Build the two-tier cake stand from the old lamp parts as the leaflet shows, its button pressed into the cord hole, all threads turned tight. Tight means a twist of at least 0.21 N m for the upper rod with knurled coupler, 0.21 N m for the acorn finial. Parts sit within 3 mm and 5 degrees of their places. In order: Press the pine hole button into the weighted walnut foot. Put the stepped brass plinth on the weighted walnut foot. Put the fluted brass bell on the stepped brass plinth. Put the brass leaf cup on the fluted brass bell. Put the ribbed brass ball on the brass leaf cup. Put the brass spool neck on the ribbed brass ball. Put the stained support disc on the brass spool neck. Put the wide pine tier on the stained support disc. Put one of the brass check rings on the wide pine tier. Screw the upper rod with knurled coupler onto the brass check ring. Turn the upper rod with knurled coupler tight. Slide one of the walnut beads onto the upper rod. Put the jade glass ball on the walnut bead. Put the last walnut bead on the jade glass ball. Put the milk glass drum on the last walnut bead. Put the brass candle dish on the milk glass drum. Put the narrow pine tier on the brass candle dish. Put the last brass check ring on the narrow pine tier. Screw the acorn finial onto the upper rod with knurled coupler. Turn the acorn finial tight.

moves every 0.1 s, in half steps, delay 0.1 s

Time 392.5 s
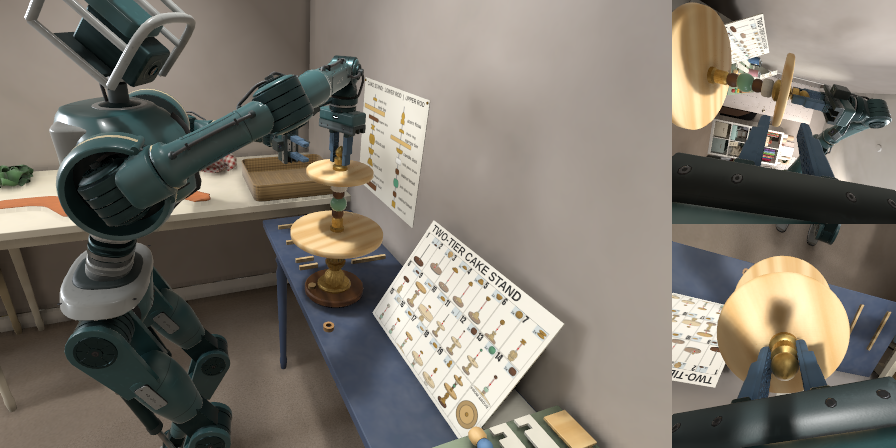C526 R508588509500600499443501582029e480538439 L485593546557500418499400500034e380594604

R505502503500608502500e490484502
R504502501500610500500
R504502501500610500500
R504502501500608500500e489484504
R504502501498608500500
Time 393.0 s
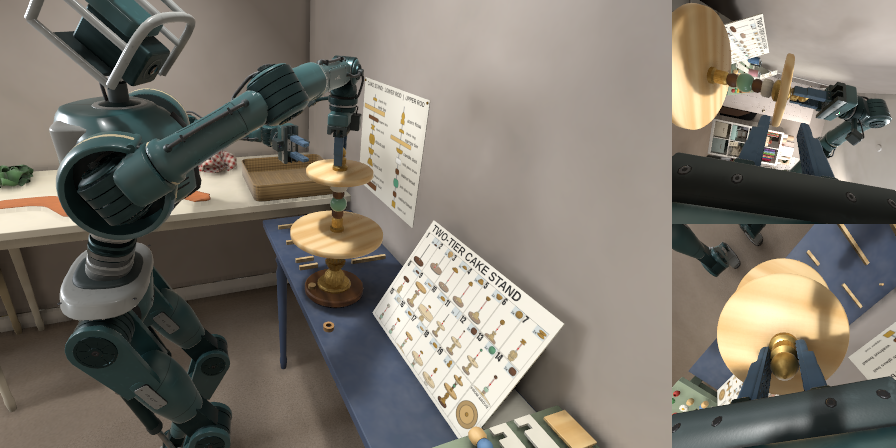C526 R508588509500600500541500591029e478534440 L485593546557500418499400500034e380594604

R506502501498610500500e485484509
R506502499498610502500
R506502499498606502500
R504502499498586500500e487484509
R504502499498562500500
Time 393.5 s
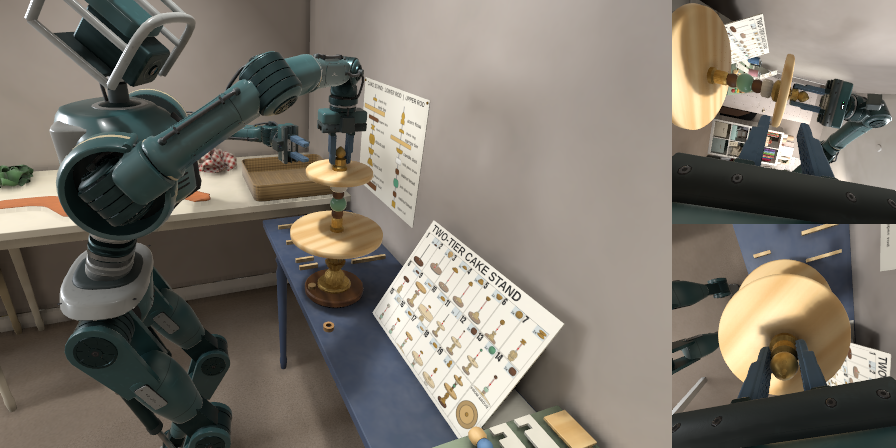C526 R508588510500600500599500515029e475530442 L485593546557500418499400500034e380594604

R504500499498534500500
hold
hold
R500500500500500500500
hold
hold
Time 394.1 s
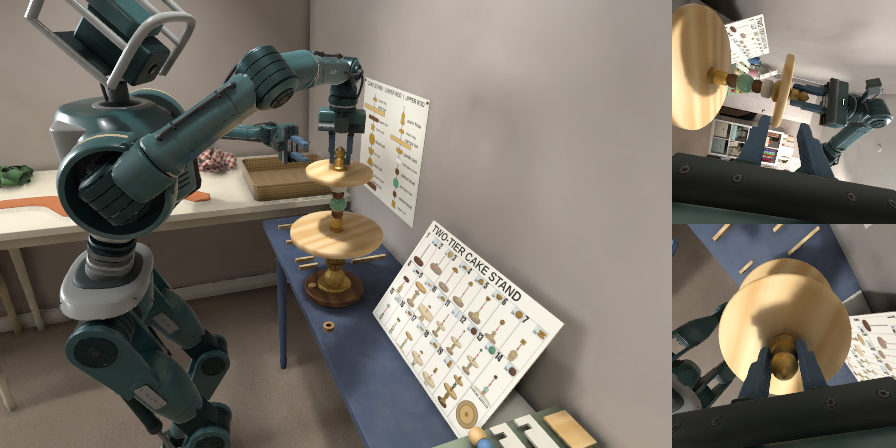C526 R508588510500600500600500493029e474529442 L486593546557500418500400500034e380594604

hold
R502500500500484500510
R504500499500464500500
R504500497500432500500
R500500500502404500500e511512494
R498500500502394500500
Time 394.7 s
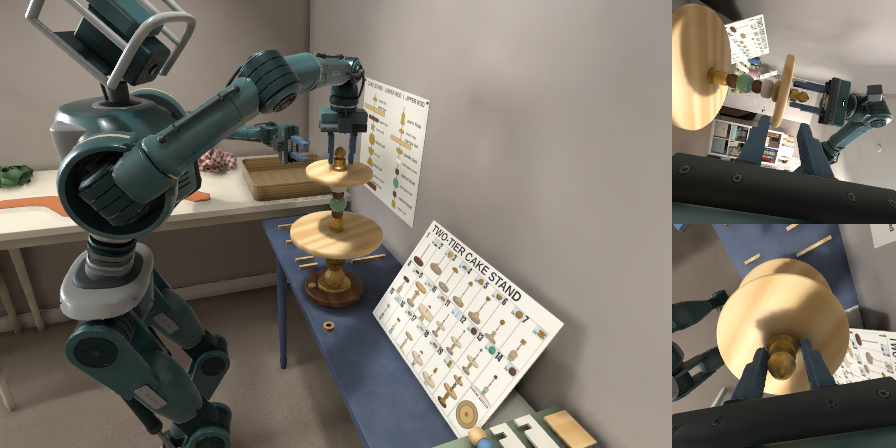C526 R509588509500600500595500531039e476531441 L486593546557500418500400500034e380594604

R498500500502392498500
R502502500502392498500e511516494
R502502500500392498500
R500500500500390498500
R500500500502390500500e509514496
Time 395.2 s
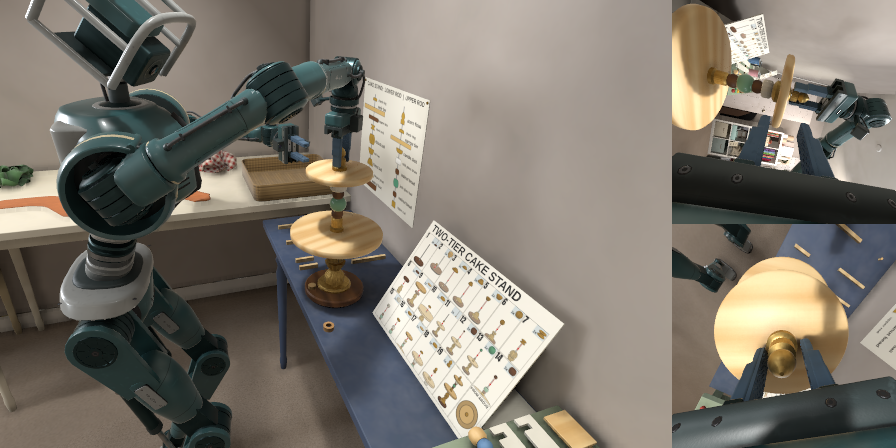C526 R509588510500600500523500597039e479536440 L486593546557500418500400500034e380594604

R500500498502390500500
R500500500502392498500
R500500500500392498500e506512499
R500500500500392498500
R500500500502392498500
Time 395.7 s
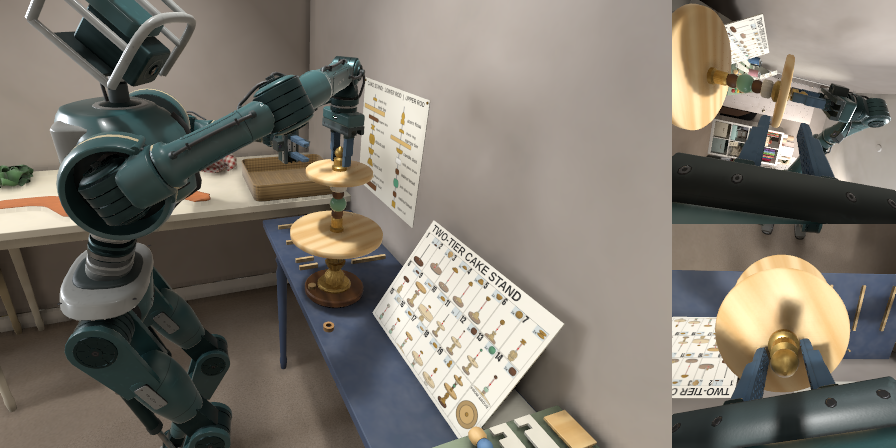C526 R509588509500600500428500570039e482540439 L486593546557500418500400500034e380594604

R500500500502392500500e506512499
R500500500500390500500
R500500500500390498500
R500500500502392498500e506510499
R500500500502390498500
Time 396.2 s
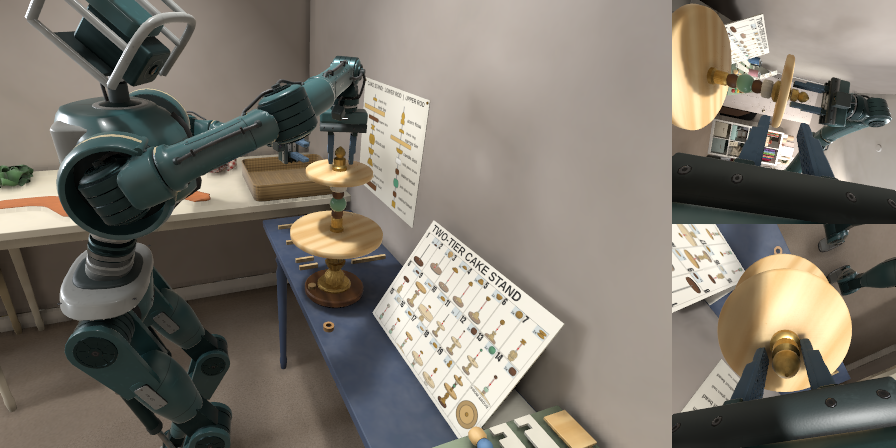C526 R508588509500600500403500474039e483544439 L486593546557500418500400500034e380594604

R500500500502390498500e504508499
R500502500500390500500
R500500500502392498500
R500500500502392498500e504510499
R500500500502392498500
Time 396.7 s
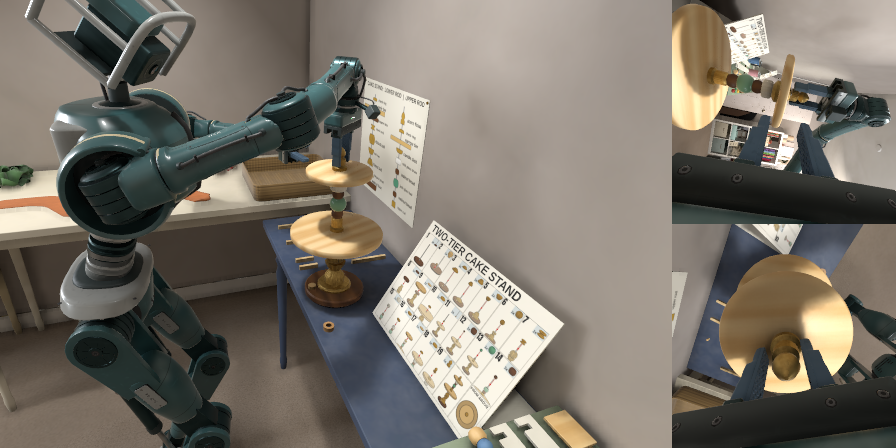C526 R509588509500600500473500404039e485547439 L486593546557500418500400500034e380594604

R500500500500392498500e500504502
R500500500500390498500
R500500500502394500500
R500500500502414500500e504508499
R500500500500442500477
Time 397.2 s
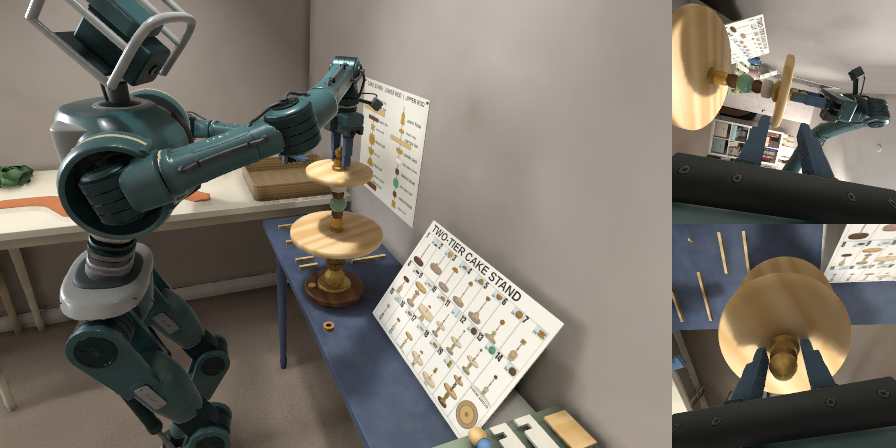C526 R509588509500600500566500425039e485549439 L486593546557500418500400500034e380594604

R500500500500482500500
R500500500500522500500
R500500500500564500500e498490498
R500500500498594500500
R500500500498606502500
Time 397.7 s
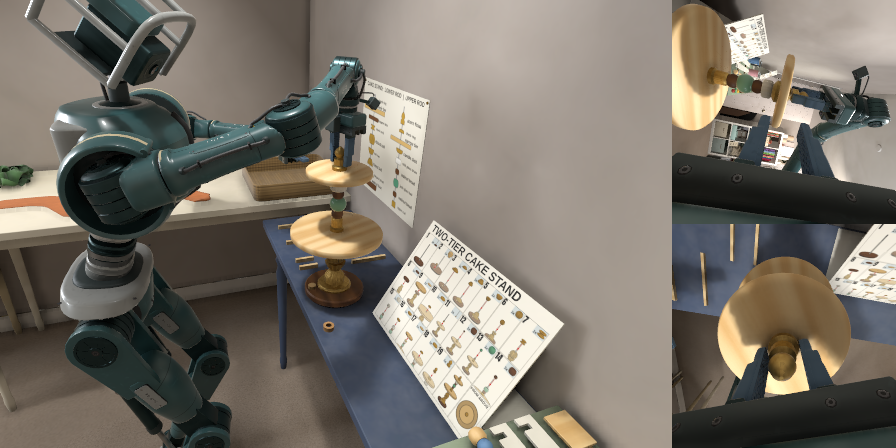C526 R508588510500600500553500415030e485548439 L486593546557500418500400500034e380594604

R502500500500610502500e498490498
R502500500500610500500
R502500500498608500500
R502500502498610502500e494488501
R502500502498610502500
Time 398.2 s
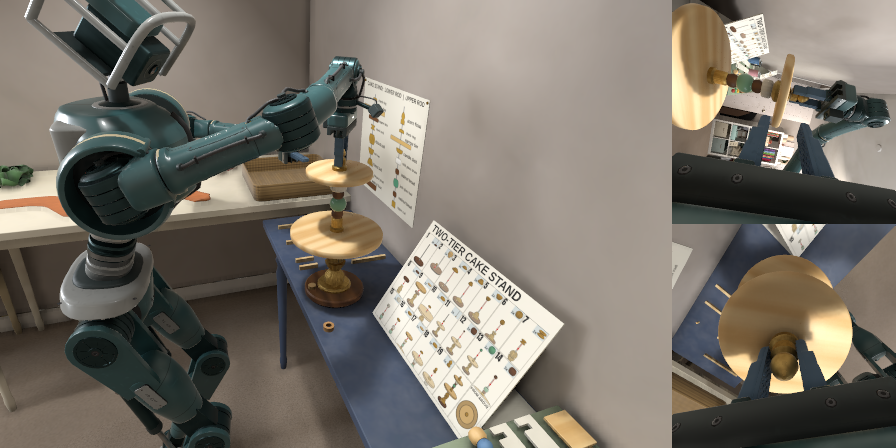C526 R508588509500600500456500410029e484546439 L485593546557500418499400500034e380594604

R500500502498610502500
R502500502498608500500e494486501
R503500504498608500500
R503500504500610502500e492484502
R502500502500608502500
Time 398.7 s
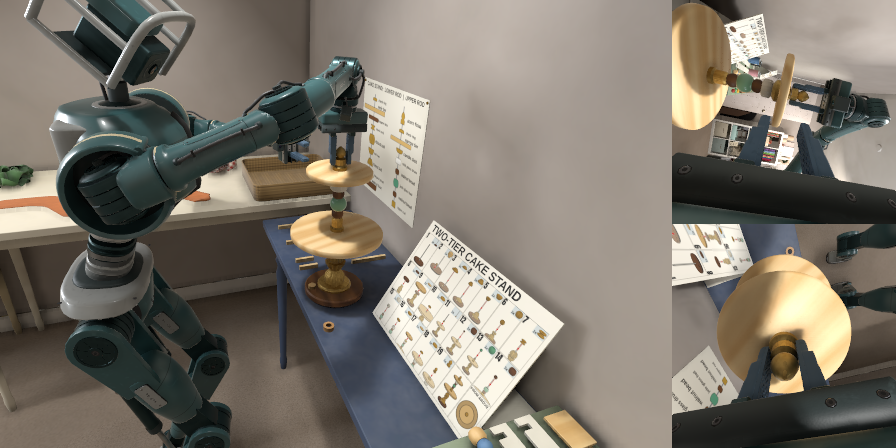C526 R508588509500600500400500492029e483542439 L485593546557500418499400500034e380594604

R502500502500610502500
R503500504498610502500e493488504
R503500504498610502500
R502502502500610502500
R502502502500610502500e492484500
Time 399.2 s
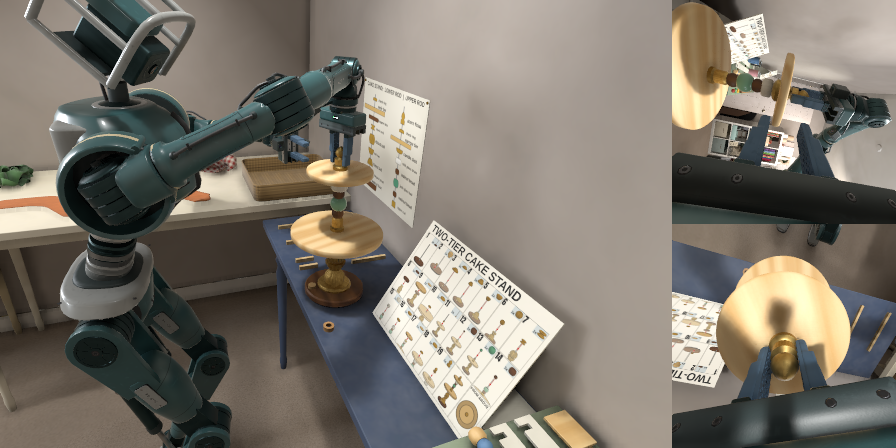C526 R508588509500600499442501582029e481539439 L485593546557500418499400500034e380594604

R504500501500608502500
R505500503500610500500
R504500501500610500500e489484504
R504502501500610500500
R504502501498610500500e487482507
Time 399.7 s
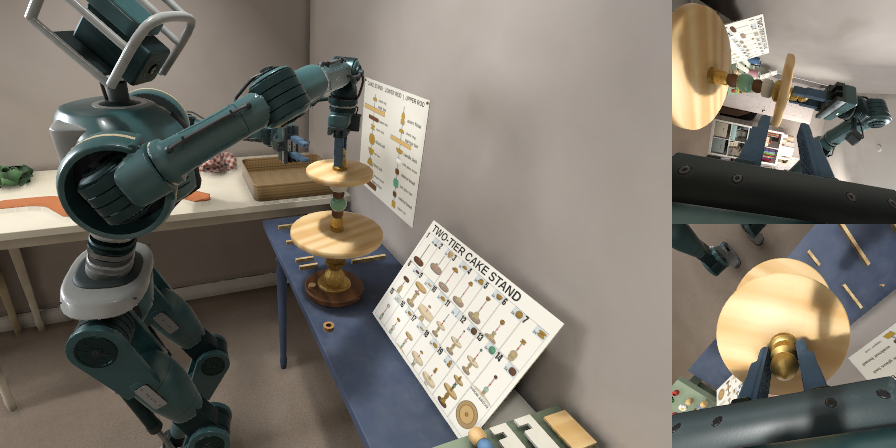C526 R508588509500600500540500592029e478535440 L485593546557500418500400500034e380594604

R506500501498610500500
R506500499498610500500e485482507
R504500499498606502500
R504500499498586500500
R504500499498562500500
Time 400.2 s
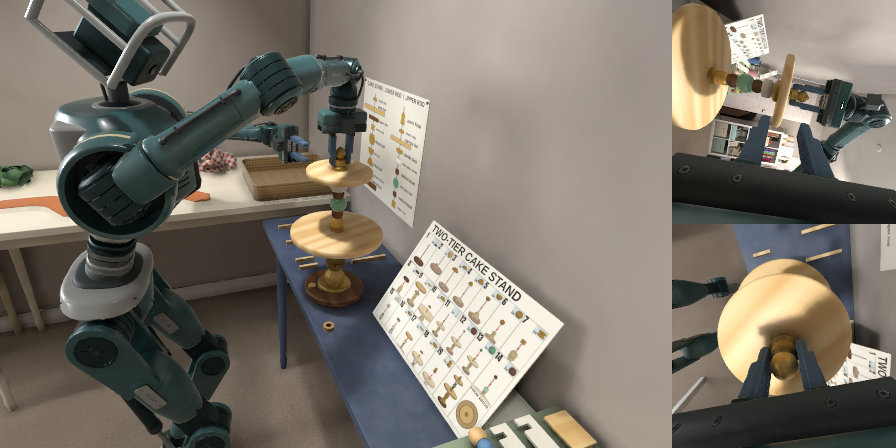C526 R508588510500600500599500516029e475531442 L485593546557500418499400500034e380594604

R504500499500534500500
hold
hold
R504500499500486500510e498498502
R504500499500466500500
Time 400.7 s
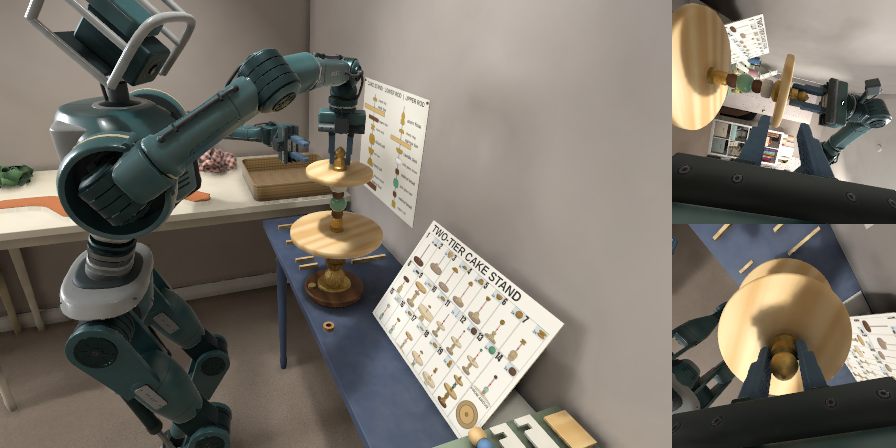C526 R508588510500600500600500496029e475530442 L485593546557500418499400500034e380594604

R502500500500432500500
R500500500502404500500e511514494
R500500500502392500500
R498500500500390498500
R500502500502390498500e511514496
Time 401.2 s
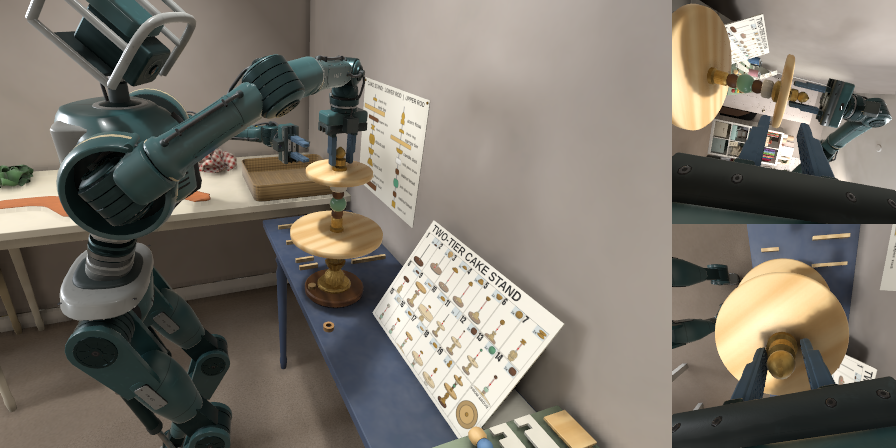C526 R508588510500600500575500566039e478534441 L486593546557500418500400500034e380594604

R500500500502392498500
R500500500502392498500
R500502500500390498500e510516498
R500500500500390500500
R500500500500390500500e506512499
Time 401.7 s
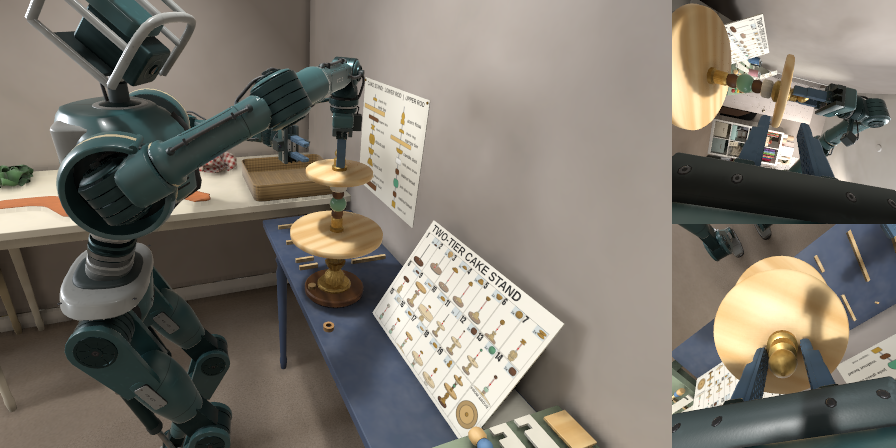C526 R509589509500600500482500598039e481538439 L486593546557500418500400500034e380594604

R502500498500390498500
R500500500502392498500
R500500500502392500500e508514498
R500500500500390498500
R500500500502390498500
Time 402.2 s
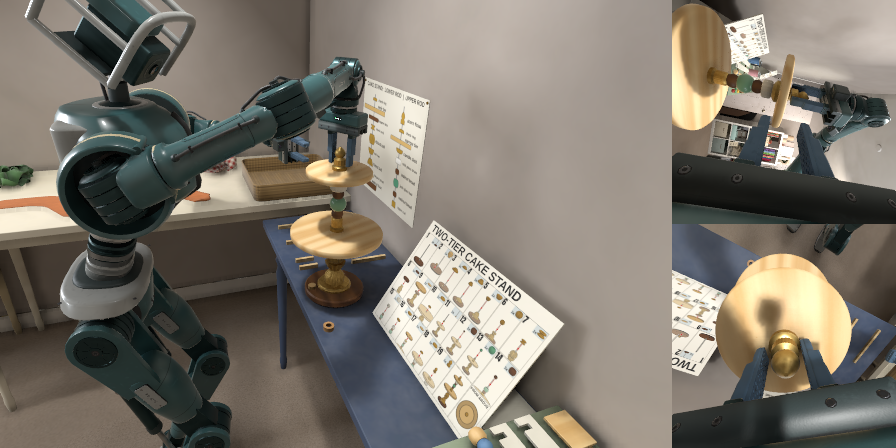C526 R509588509500600500406500534039e483542439 L486593546557500418500400500034e380594604

R500502500502390500500e504510499
R502500500502390498500
R500498500502392498500
R498500500500392498500e504512501
R500502500500390498500
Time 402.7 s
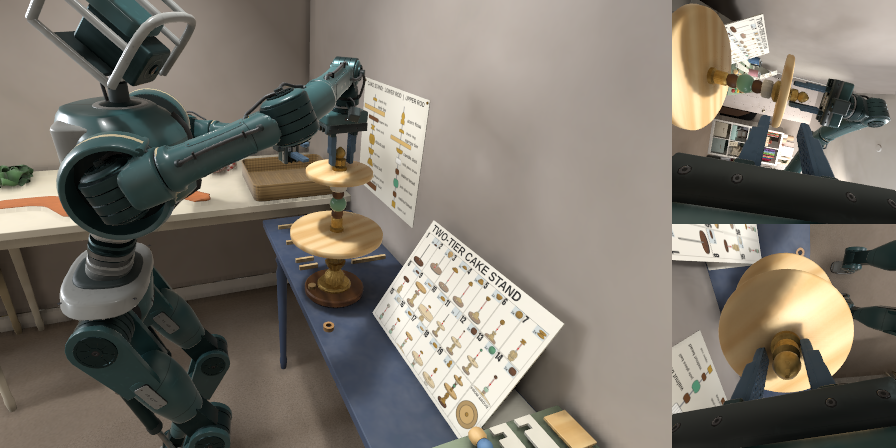C526 R508588509500600500423500437039e484545439 L486593546557500418500400500034e380594604

R500500500502390498500e504508501
R500500500502392498500
R500500500502392498500e502506502
R500500500500390500500
R500500500500390498500
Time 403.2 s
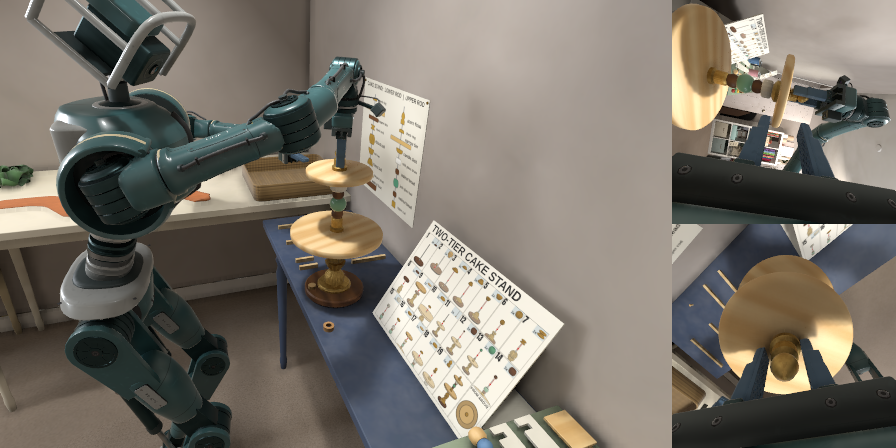C526 R509589509500600500515500401039e485548439 L486593546557500418500400500034e380594604

R500500500502394498500e504508499
R500500500502414500500
R500500500500442500477
R500502500500482500500
R500500500500522500500
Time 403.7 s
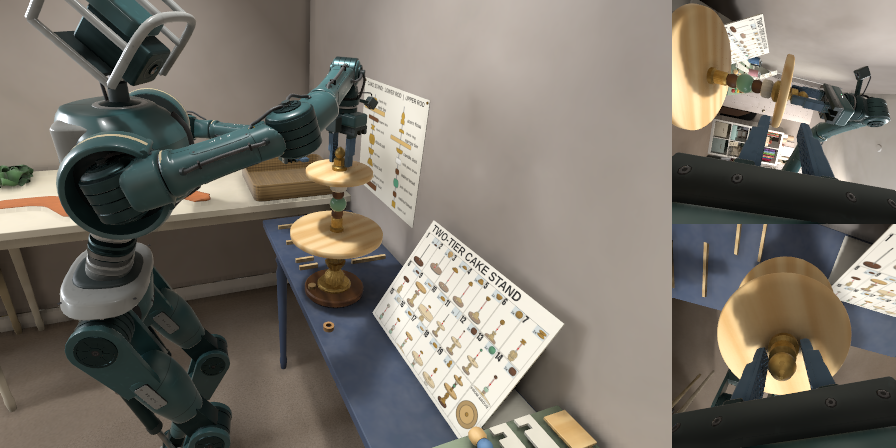C526 R508589510500600500579500439032e485550440 L486593546557500418500400500034e380594604

R504500497500566500500e497488496
R504500499498596500500
R502500500498608502500
R502500500500610502500e497488496
R502500500500610500500
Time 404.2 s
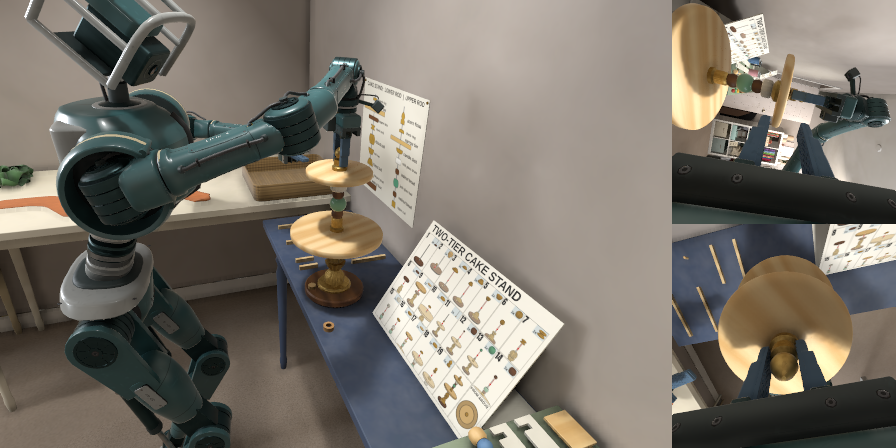C526 R508589509500600500518500402029e485547439 L485593546557500418500400500034e380594604

R502500500498612502500
R502500500498612502500
R502500502498612500500e494486499
R502500502498612500500
R502500502498612502500
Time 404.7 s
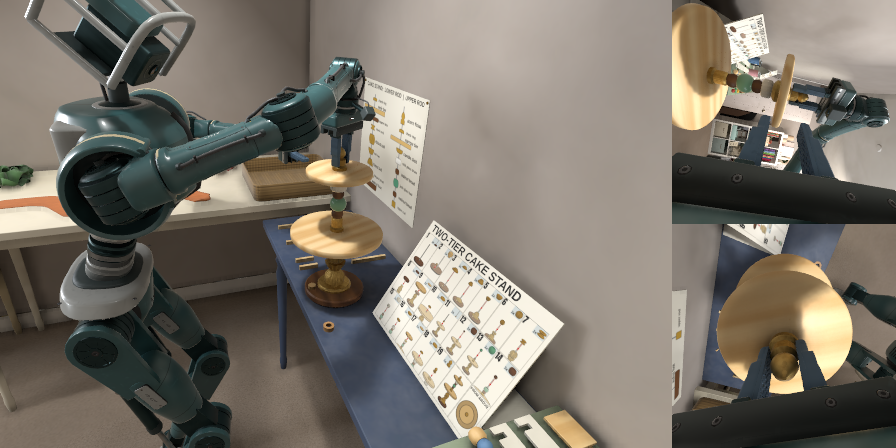C526 R508589509500600500425500434029e484545439 L485593546557500418499400500034e380594604

R502500502498612502500e492484502
R502500502498610502500
R502500502498610502500
R502500502500610502500e494486501
R502500502500612502500
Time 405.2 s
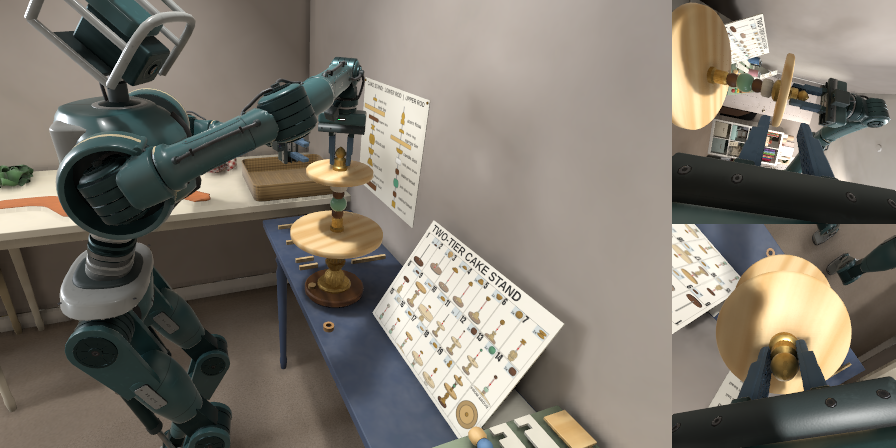C526 R508589509500600500405500531029e482541439 L485593546557500418499400500034e380594604

R503500504498612502500
R503500504498612502500e491486504
R502500502500612502500
R502502502500612502500e492484500
R504500501500610502500
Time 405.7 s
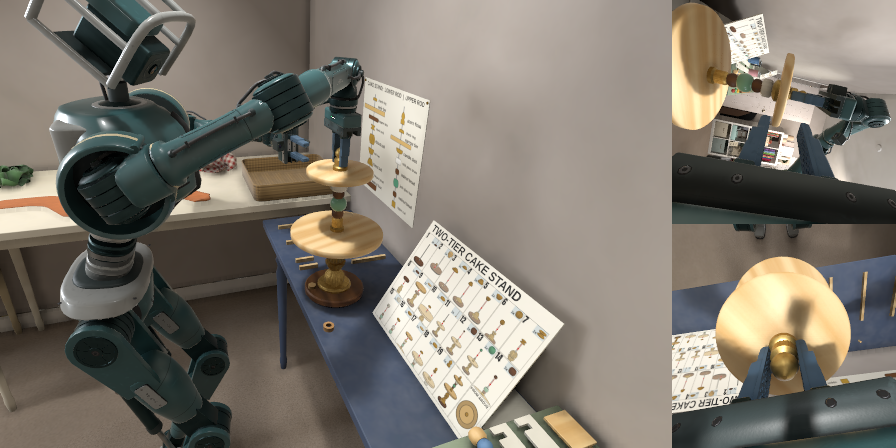C526 R508589509500600499477501597029e480538440 L485593546557500418499400500034e380594604

R506500501500612500500
R506500501500612500500e487480505
R504500501498612500500
R504500501498612500500
R506500499498612500500e487482507
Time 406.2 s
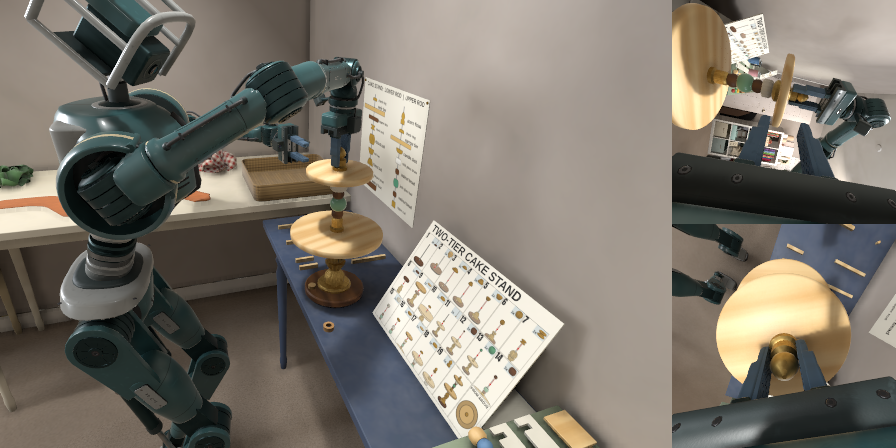C526 R508589510500600500572500570029e478534440 L485593546557500418499400500034e380594604

R504500499498608500500
R504500499498588500500
R504500499498564502500
R504500499500536502500
hold
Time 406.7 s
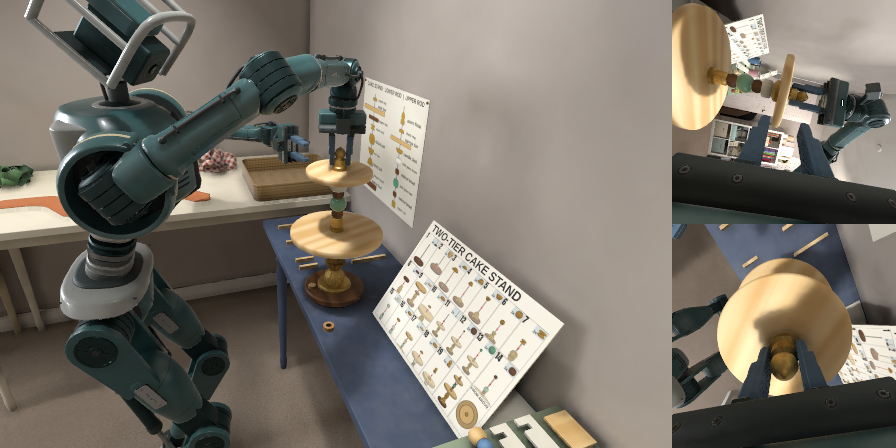C526 R508589510500600500600500499029e476531442 L485593546557500418499400500034e380594604

hold
R500500500500500500500
hold
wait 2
R502500500500486500510
R504500499500466500500
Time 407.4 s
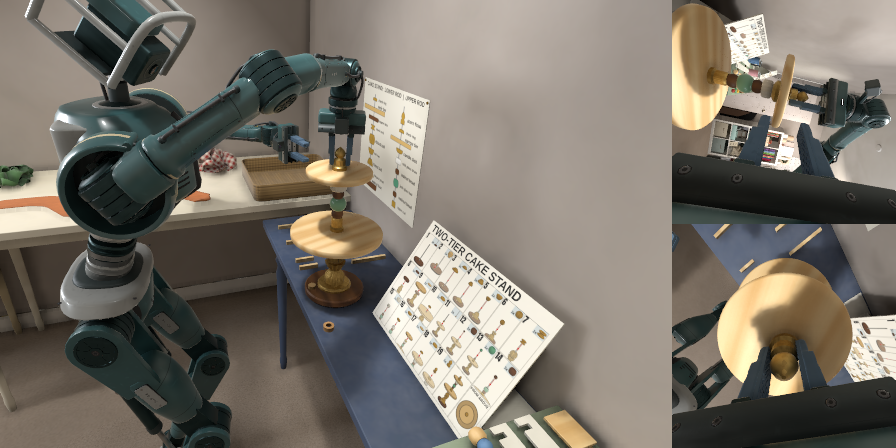C526 R508589510500600500600500498029e476531441 L486593546557500418500400500034e380594604

R504500499500436500500
R500500500500408500500e509514496
R500500500502396498500
R500500500502394498500
R500500498500394500500e509514496
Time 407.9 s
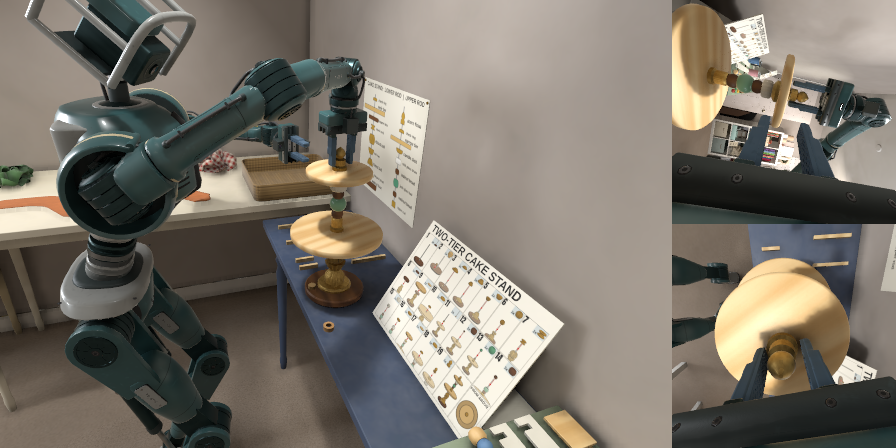C526 R509589510500600500575500567039e479535440 L486593546557500418499400500034e380594604

R500502500500392500500
R500500500502392498500
R500500500502394498500e507512496
R500500500502394500500
R500500500500392500500
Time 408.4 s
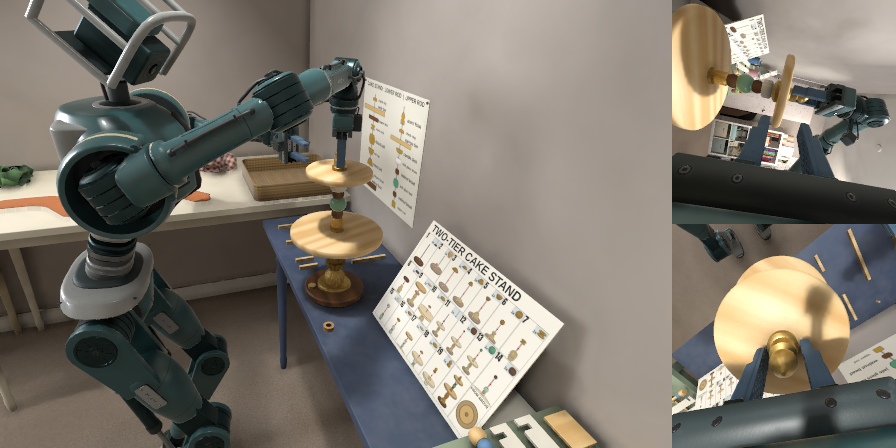C526 R509589509500600500483500599039e481539439 L486593546557500418500400500034e380594604

R500500500500394498500e504510499
R500500500502394498500
R500500500502394498500
R500500500502394500500e506512499
R500500500500392500500
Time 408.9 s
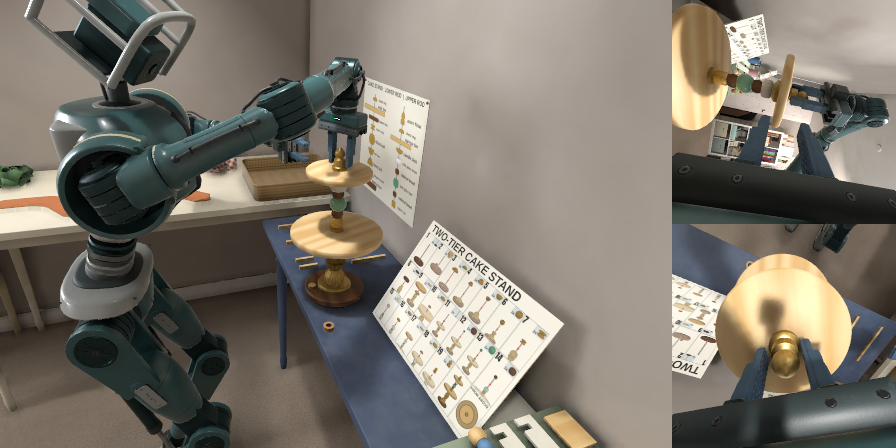C526 R508589510500600500408500538039e483543439 L486593546557500418500400500034e380594604

R500500500500392498500
R500500500502394498500e504508499
R500500500502392498500
R500500500502392498500
R500502500500398498500e502508502
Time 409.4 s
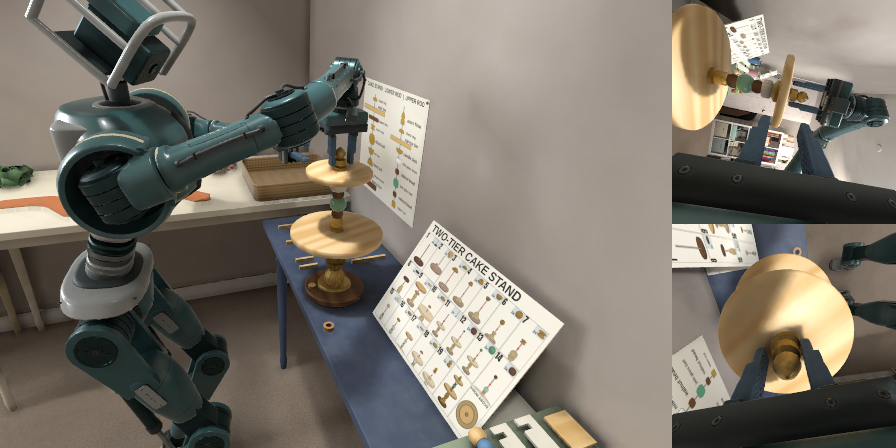C526 R509589509500600500419500441039e484546439 L486593546557500418500400500034e380594604

R500502500500416500500
R500498500500442500477
R500500500500482500500
R500500500500522500500
R500500502500564500500e495490497
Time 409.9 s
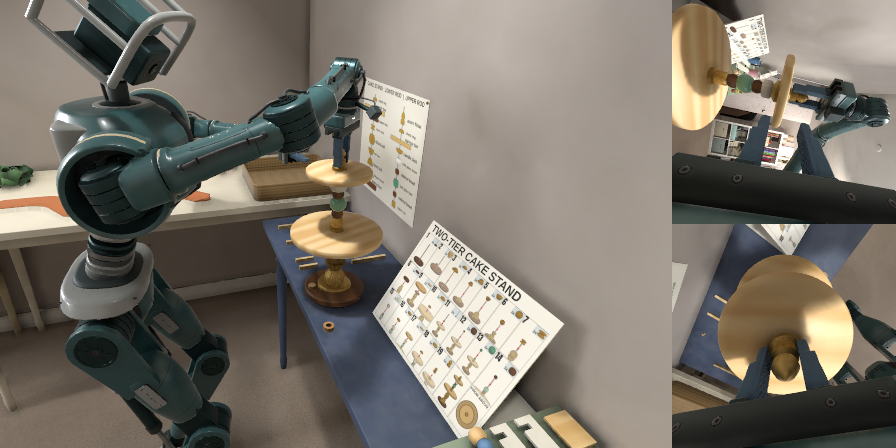C526 R508589509500600500457499410030e485547439 L486593546557500418500400500034e380594604

R500500502500594500500
R500502502500606500500
R501502504500608502500e496488501
R501502504498608502500
R503502504498608502500
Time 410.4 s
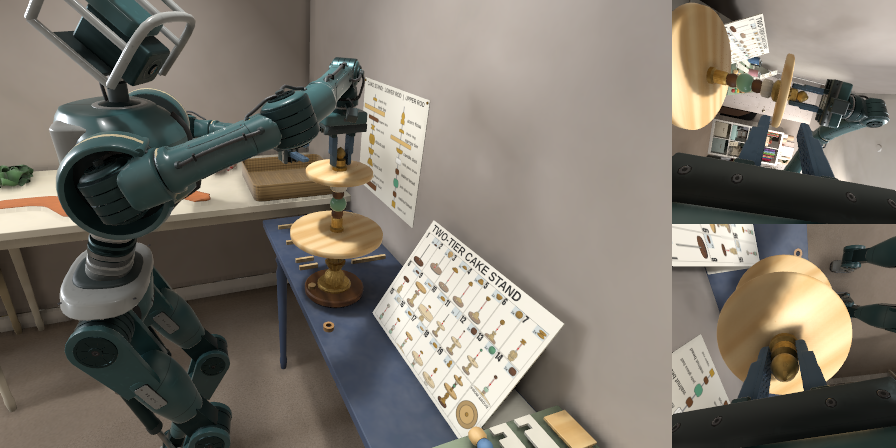C526 R508589509500600500403500476029e484544439 L485593546557500418499400500034e380594604

R503502504500610502500e494486501
R503502504500610502500
R503502504500610502500
R503502504500608502500e494486501
R503502504500610502500
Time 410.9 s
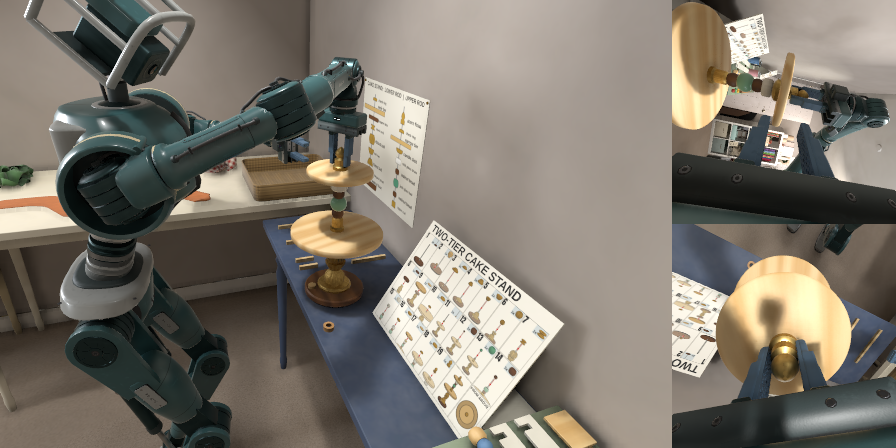C526 R508589509500600500428500570029e482540439 L485593546557500418499400500034e380594604

R504502501500608502500
R504502501500608502500e492486502
R504502501500610502500
R506502501500610500500
R506502501498610500500e489484504
